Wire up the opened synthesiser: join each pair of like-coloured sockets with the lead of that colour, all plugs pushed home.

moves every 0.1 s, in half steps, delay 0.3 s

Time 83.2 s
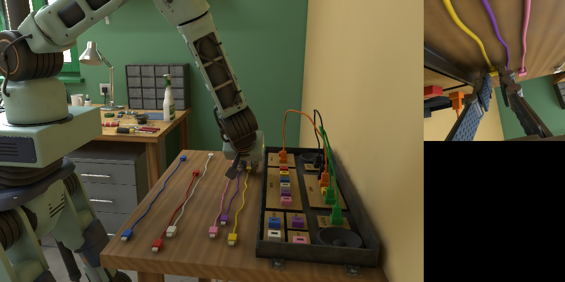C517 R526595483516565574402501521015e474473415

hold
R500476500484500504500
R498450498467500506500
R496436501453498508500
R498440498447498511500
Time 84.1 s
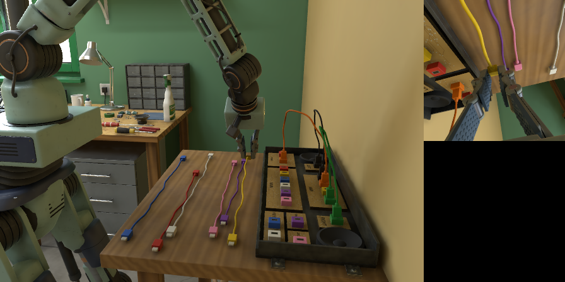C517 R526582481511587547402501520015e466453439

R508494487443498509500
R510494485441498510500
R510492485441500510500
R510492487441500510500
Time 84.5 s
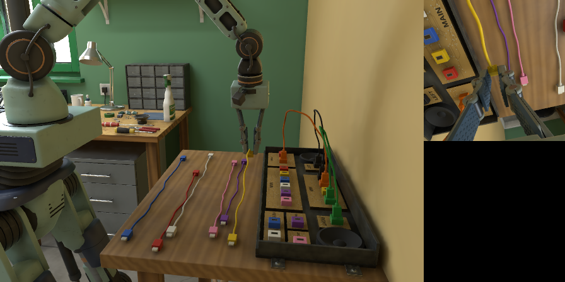C517 R528579479504600509402502519015e460449467

R510490487441498511500
R514492486443498511500
R530500484449500508500
R550508482457500507500
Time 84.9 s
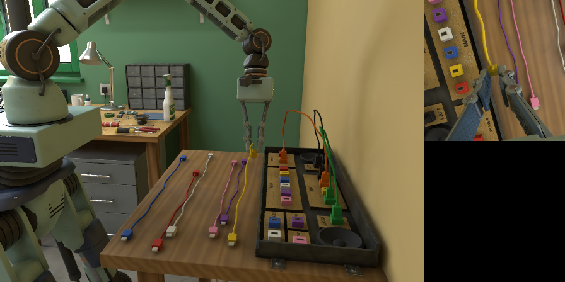C517 R530577476496595468402502517015e459460490

R564516482474500505500
R570520483
R561516486
R547510490
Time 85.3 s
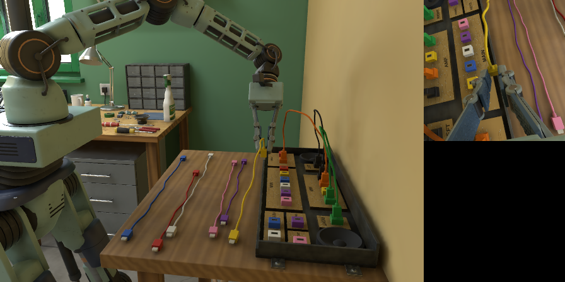C517 R538577473490577437401501517015e465482501

R528506496
R510502499
R500500500
hold
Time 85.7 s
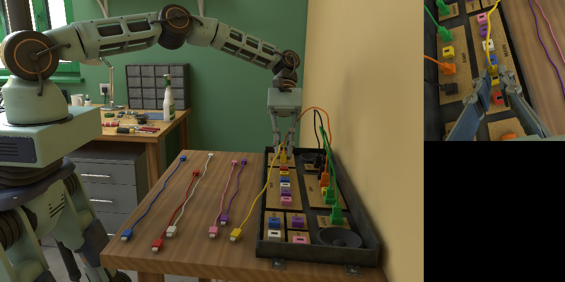C517 R550579471490576436401501517015e475498495

hold
R500512500496498501500
R498522502
R498524502496500501500
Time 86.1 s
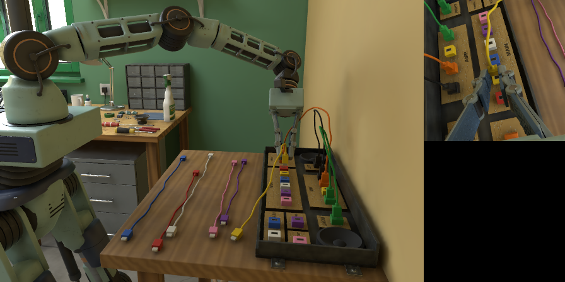C517 R550580471490577436401501516015e476499494

R500518502
R500516500
R500514500
R500514500
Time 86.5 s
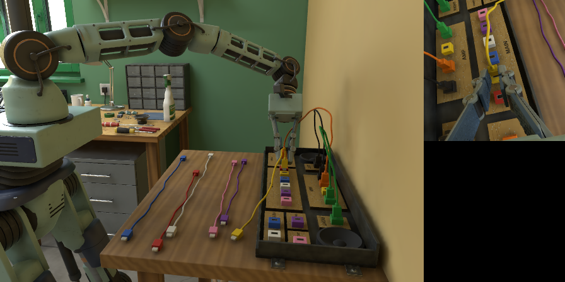C517 R550584471490575434401501516015e476503495

R500518500
R500522500
R500528500
R500532500
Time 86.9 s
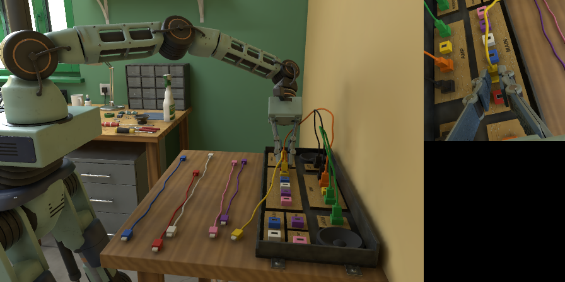C517 R550585471491574434401501516015e477505494

R500534500
R500534498
R500528498
hold
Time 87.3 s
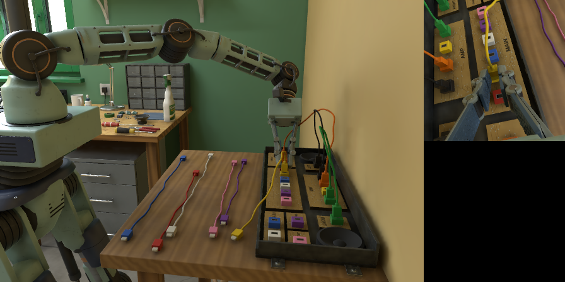C517 R550586471491573433401502516015e477507494

hold
hold
hold
R500520498
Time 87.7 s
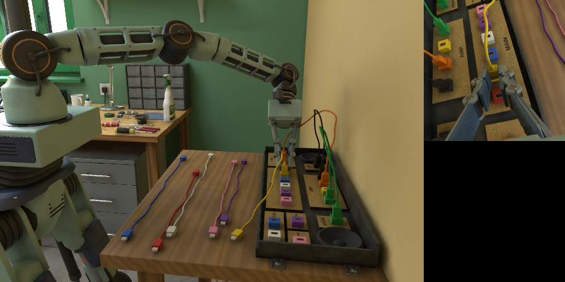C517 R550587471491573433401502516015e477508494

R500514498
R500508498
R500504498504500499510
R500504498502500500509
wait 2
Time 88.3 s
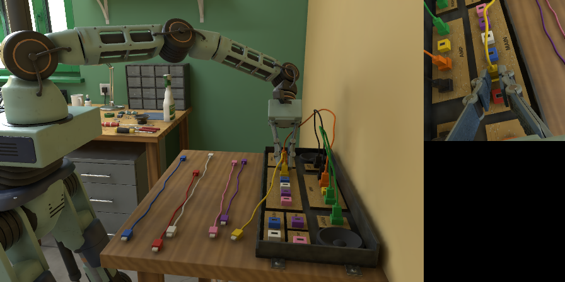C517 R550587471491574434401502516015e477507494

R500496502
R499484506499498496500
R499468510499496492500
R498458512498494488500
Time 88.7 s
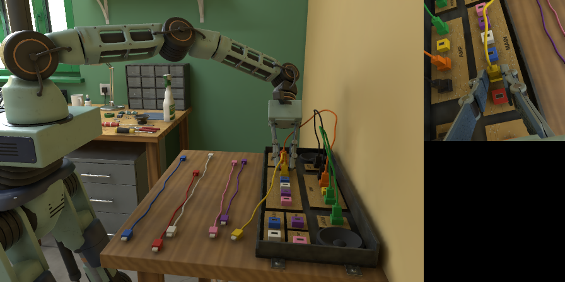C517 R550587471491575434401501516024e477506494

R498458512498490484500
R490464515499484476500
R478468519498476468500
R464470519498472468500
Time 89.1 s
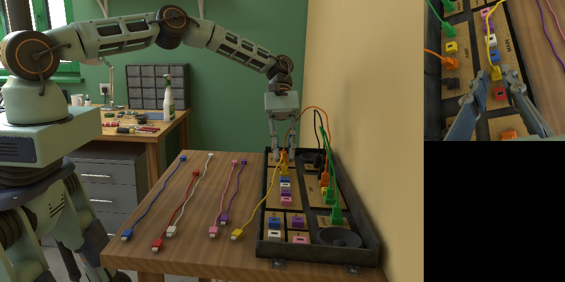C517 R550580473498575433401508512024e473498499

R442474519499470478500
R425480513499468494500
R416484503495464511500
R423488481487460528500
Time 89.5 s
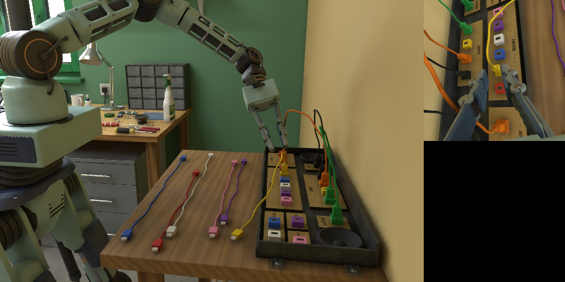C517 R544573477526572435405530494024e454479511

R453490449480456551500
R479492426475450572500
R491492414476450580500
R493494414478450581500
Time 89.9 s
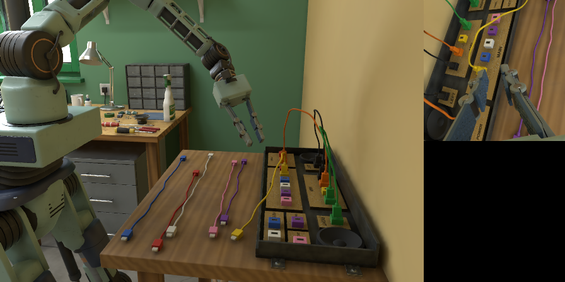C517 R528570475535572441408517466024e436464514

R493492414484448581500
R493492416488448580500
R493492416492450580500
R494494418496450579500
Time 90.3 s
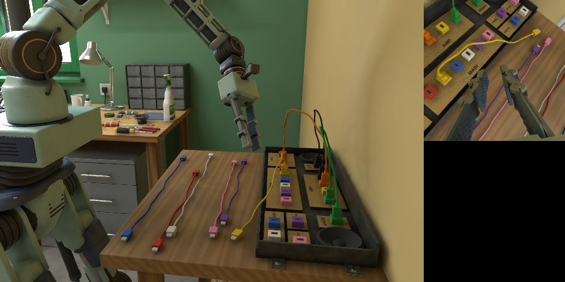C517 R525568457514577437435460436024e449456497

R493494414500448581500
R491494414504448582500
R492496418508450582500
R494504418512450581500
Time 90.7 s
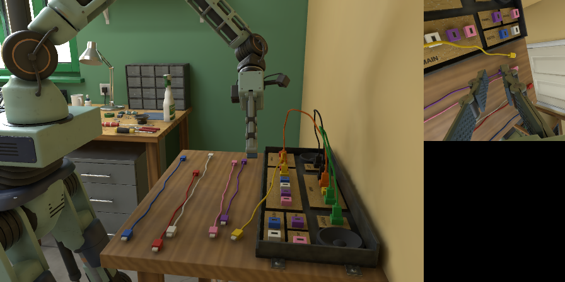C517 R524567439492575435496434425024e461456482

R492522420516452579500
R489544429519454574500
R487566447517462558500
R488574465513472543500
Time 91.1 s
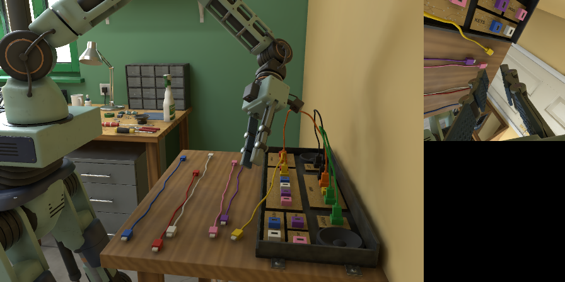C517 R522567421472569434558457431024e471462468

R492566481511480527500
R495550489508486515500
R497526494
R500506500
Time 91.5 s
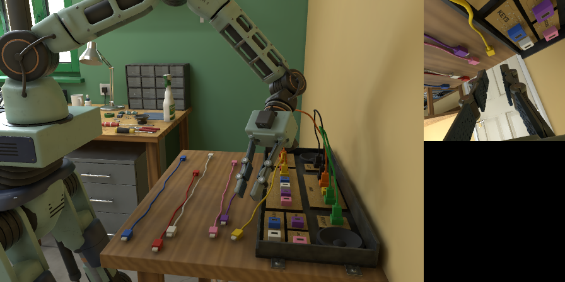C517 R519581411461564434584495446024e481475459

hold
hold
hold
R493516489493502505500
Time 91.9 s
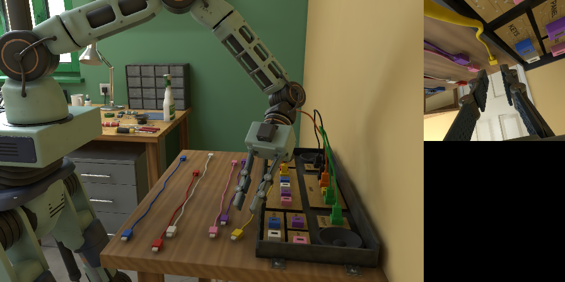C517 R519586410461564433586500450024e483479458

R487532475487502510500
R487536473489502509500
R487528477493502505500
R487522479
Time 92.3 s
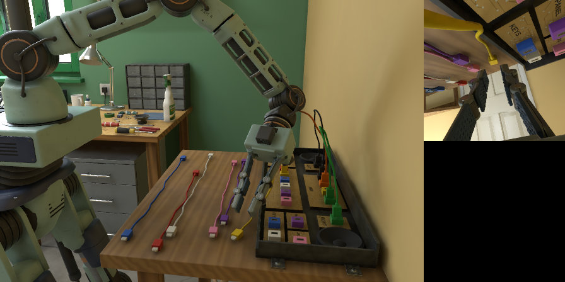C517 R517588408459560432586500449024e484481458

R490520485498500500500
R495512491
R499504496500500500476
hold
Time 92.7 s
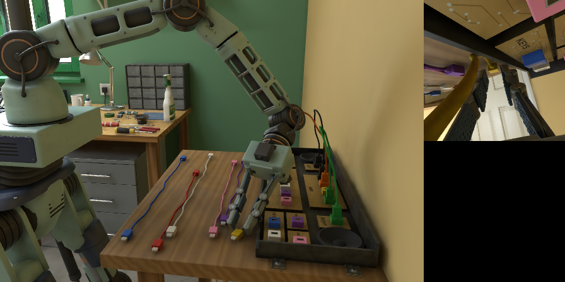C517 R515594404456556429585501448024e486489458

hold
hold
hold
hold
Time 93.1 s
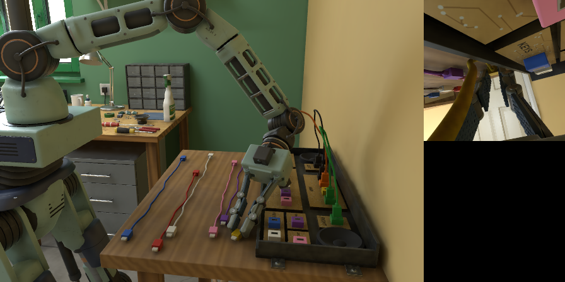C517 R514595403456555429585501448015e487490457

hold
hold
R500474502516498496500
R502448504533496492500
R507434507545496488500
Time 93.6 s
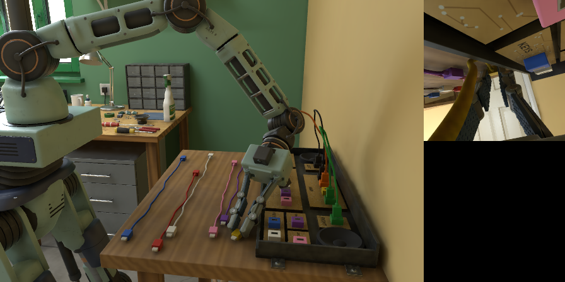C517 R514595403456555429585501448015e487490457

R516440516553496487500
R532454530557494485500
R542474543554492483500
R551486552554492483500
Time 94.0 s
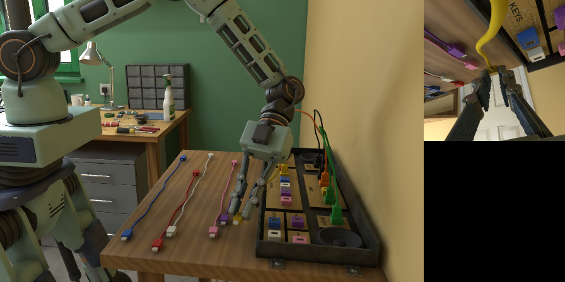C517 R516584404463574444587508452015e481473450

R555492555556492481500
R555494554556492481500
R555492555554490479500
R555494555554490477500
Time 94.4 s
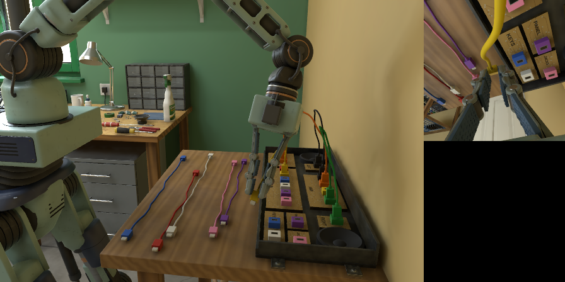C517 R525579414475594478591515462015e472460435

R556494557555490475500
R557494555555492475500
R559494553553492473500
R568498544545494476500
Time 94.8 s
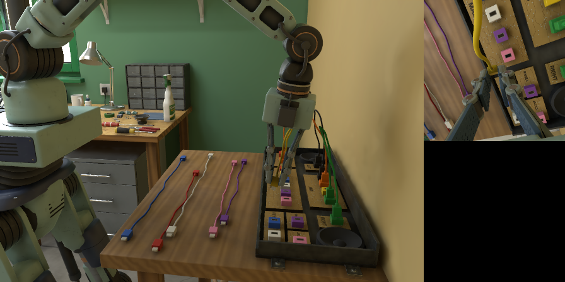C517 R537578426491598515596513474015e469461420

R579506532538496479500
R584518514523498487500
R578522498509500495500
R566520494
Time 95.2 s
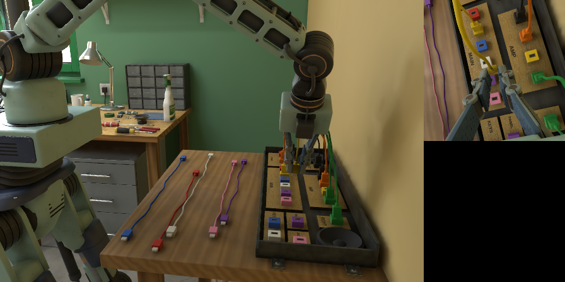C517 R551576436506587549598503483015e468471405

R547514492
R526508495
hold
hold
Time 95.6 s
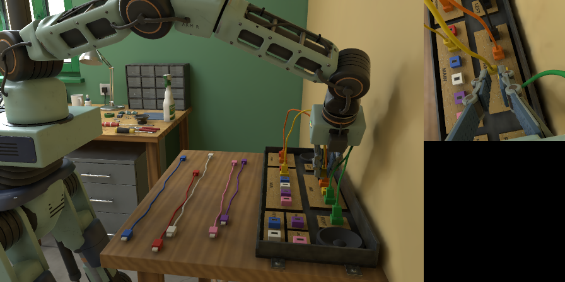C517 R566580436508583555599501484015e477490406

hold
hold
R500510500
R500520500502500500500
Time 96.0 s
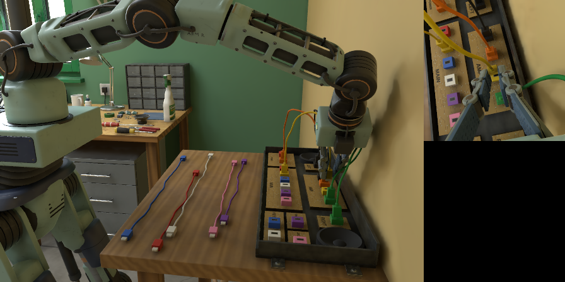C517 R568581436509583555599500484015e479494408

R500524500
R500518498502500500500
R498516500
R500514500
R500514500
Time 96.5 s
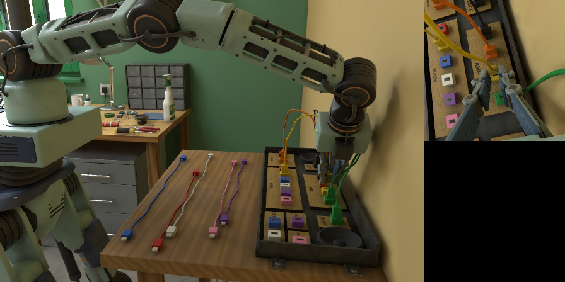C517 R568584436509583555599500484015e479497408

R500516500
R500520500
R500524500
R500526500
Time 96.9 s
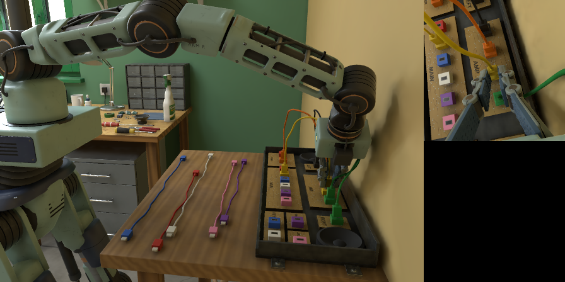C517 R568586436509582556599500484015e480499407

R498530500
R498530500
R500534500
hold
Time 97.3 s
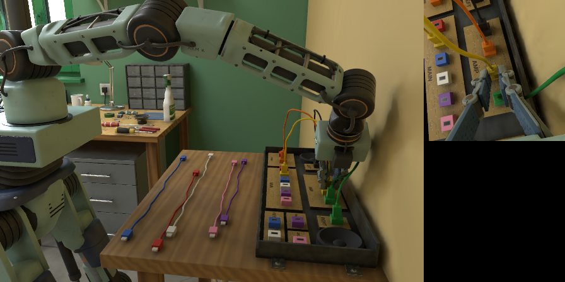C517 R568588436510582557599500484015e480500407

hold
R500536500
R500540500
hold
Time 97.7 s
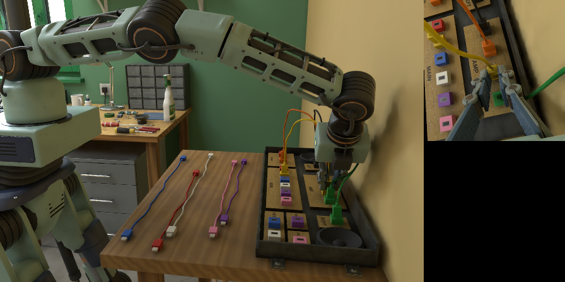C517 R568588436510581557599499484015e480501407

hold
hold
R500532500
R500524500
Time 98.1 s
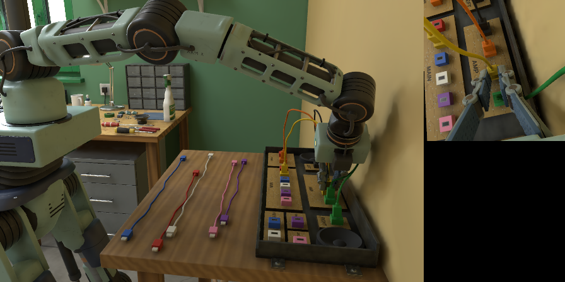C517 R568588436510581558599499484015e480502407

R500516500
R500510500496500502510
R500508500496500502509
hold
hold
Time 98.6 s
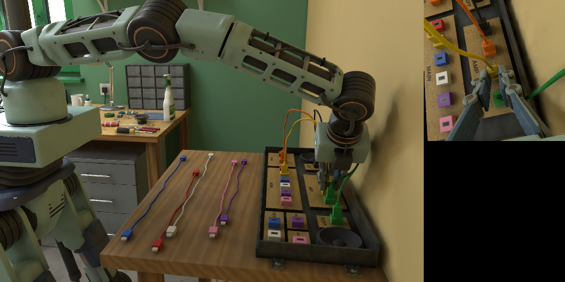C517 R568588436510582557599499484015e480501407

R500500498
R498486496499502496500
R497470492499504490500
R495458489498506486500
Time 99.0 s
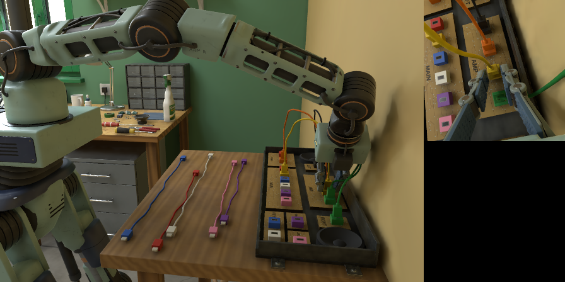C517 R568589436509583556599500484024e480500408

R493460489496508486500
R487462492493514479500
R479464495492522471500
R463468495492524471500
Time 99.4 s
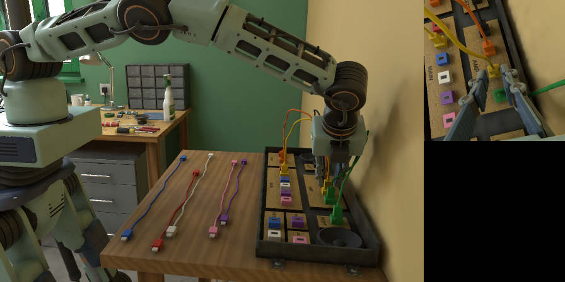C517 R568583434516582555598494481024e476491403

R442480501494520481500
R425488510497518488500
R415494513499516496500
R411496515500512500500
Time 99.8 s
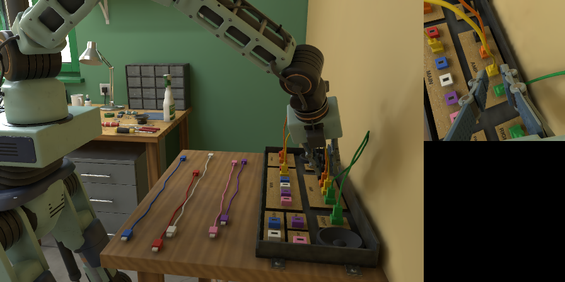C517 R563576433538580546591474468024e462472396

R411498515500510502500
R411496515500510502500
R413496515500512502500
R421498510495510505500
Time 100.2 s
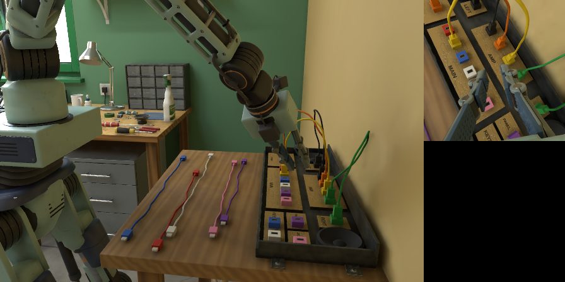C517 R545573435548578539585468458024e448459393

R433498498479504513500
R446498489468500518500
R456494487464500521500
R468492484466500520500
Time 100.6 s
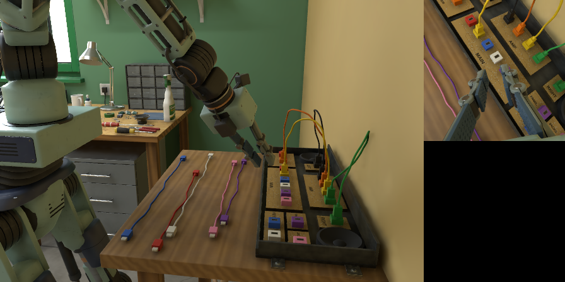C517 R527572437551580533581468451024e436450393

R482490482468498518500e514466629
R488492483468496518500e514480609
R488494481468498518500e514490593
R488494481468498518500
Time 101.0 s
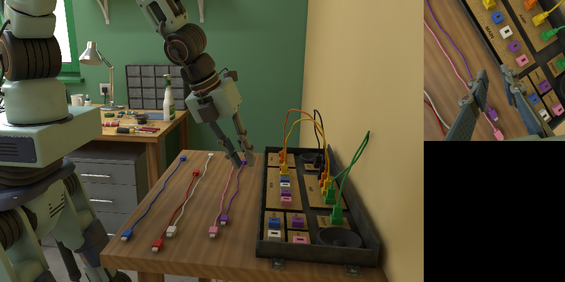C517 R516571434540591513585469458024e438435422

R483492476463496525500e515504573
R471490465446494537500e530516579
R466492454431494545500e551534588
R467508448421494548500
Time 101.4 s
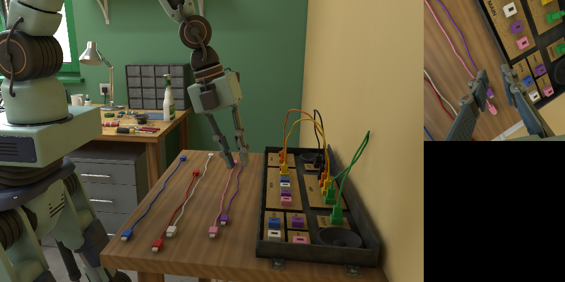C517 R513570431528596493590471467024e440433441

R469528447425494546500
R480554456440496534500
R488570467458500519500
R493568477475500509500
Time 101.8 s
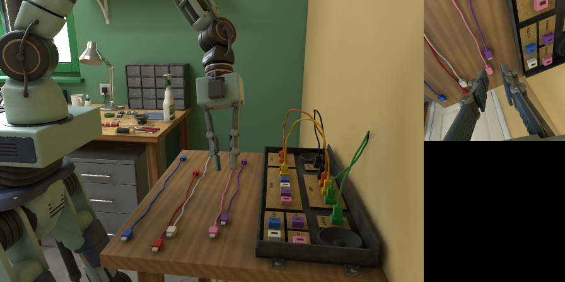C517 R506569422500588452597489480024e450439458

R496552486486498504500
R497526494494498501500
hold
R500500500
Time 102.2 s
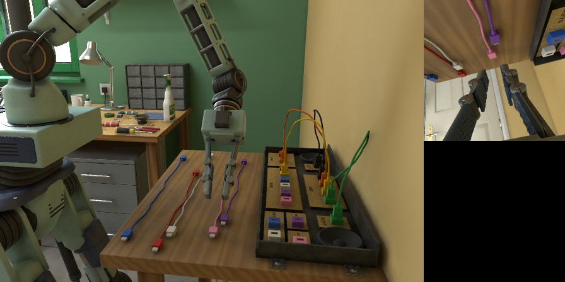C517 R503582414487566426599501483024e468459473

hold
R499506496
R498520484500498500500
R497532474500496500500
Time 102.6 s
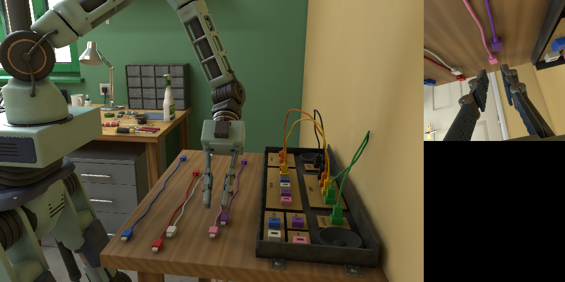C517 R502585413487564424599500484024e470463475

R495532472
R495526476
R497522480
R498518484
